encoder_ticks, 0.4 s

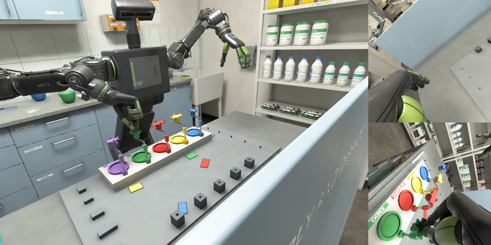R joints 80 88 -77 132 104 -47 -60, 379 -239 158, 51 1 -86, 0 100 1, 0, tips 14 43 125, 17 53 125, 7 44 71, -10 40 63, -21 39 56. L joints -7 129 28 123 103 -57 53, 412 258 301, 0 0 -100, -100 0 0, 96, tips 15 12 123, 21 -106 124, 4 -106 125, -13 -107 122, -28 -104 102. Torso joints 440. Base. Camera 961 -511 423, -70 59 -39, 66 75 -6
2964,3050,1171,3555,3231,1512,1362,0,14,43,125,17,53,125,7,44,71,-10,40,63,-21,39,56,1967,3519,2363,3449,3217,1402,2654,96,15,12,123,21,-106,124,4,-106,125,-13,-107,122,-28,-104,102,440,0,0,2048

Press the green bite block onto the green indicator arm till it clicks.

2951,3049,1164,3553,3219,1525,1359,0,18,69,112,22,28,113,7,44,66,-10,41,60,-21,41,53,1964,3521,2365,3447,3218,1403,2654,96,15,12,123,21,-106,124,4,-106,125,-13,-107,122,-28,-104,102,440,0,0,2048
